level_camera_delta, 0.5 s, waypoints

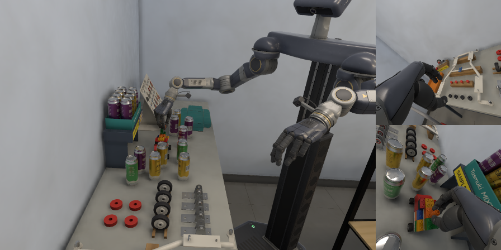R -87 595 1264, 1 100 0, -54 1 -84, 8, tips 15 33 124, 24 57 125, 6 56 125, -10 43 56, -22 42 51. L 286 376 620, -31 93 -21, 78 37 51, 41, tips 15 -19 124, 24 -75 126, 7 -75 126, -10 -40 66, -21 -39 60. Base. Camera 1568, 3 42 91, 100 -6 0

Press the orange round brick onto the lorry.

R503526497501500516492t501509497i499495499m500496498r500500500l501499501 L500500500500500500501t500501500i500500500m500500500r500500500l500500500 B500500500
